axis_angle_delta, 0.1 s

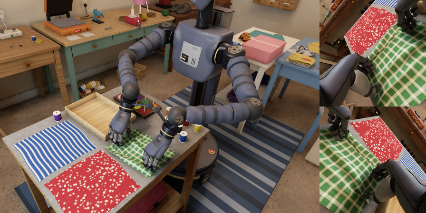R 651 84 798, -11 -4 -99, 95 30 -12, 40, tips 15 20 124, 21 74 125, 4 74 125, -12 75 122, -27 77 109. L 636 261 798, -12 2 -99, -98 13 12, 40, tips 15 -19 125, 21 -74 125, 4 -74 125, -13 -75 122, -28 -77 110. Base. Camera 1101 669 1525, -61 -53 -59, -69 72 7

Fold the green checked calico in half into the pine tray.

right position: 0.4 0.1 -0.1; rotation: -0.76 -0.55 0.34 0.1; gripper: 4.0; thumb: 0.0 0.0 0.0; index: 0.0 0.0 0.0; middle: 0.0 0.0 0.0; ring: 0.0 0.0 0.0; little: 0.0 0.0 0.0
left position: 0.4 0.1 -0.1; rotation: -0.74 0.46 -0.49 0.1; gripper: 4.0; thumb: 0.0 0.0 0.0; index: 0.0 0.0 0.0; middle: 0.0 0.0 0.0; ring: 0.0 0.0 0.0; little: 0.0 0.0 0.0
base: 0.0 0.0 0.0
